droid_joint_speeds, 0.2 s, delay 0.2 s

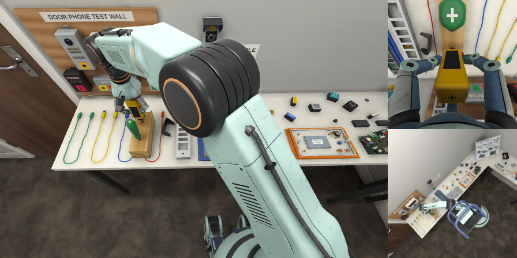R joints -43 41 64 -8 66 -14, 454 423 168, 3 0 -100, 50 87 2, 41, tips 0 -30 145, 26 14 145, -23 12 145. Torso joints 249. Base. Camera 42 209 682, 52 -1 -85, -1 -100 0

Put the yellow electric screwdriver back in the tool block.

[0.00, 0.00, 0.00, 0.00, 0.00, 0.00, 0.68, 0.000, -0.058, 0.015, 0.063, 0.054, 0.021, -0.034, 0.025, 0.011, 0.000, 0.000, 0.000, 0.00]
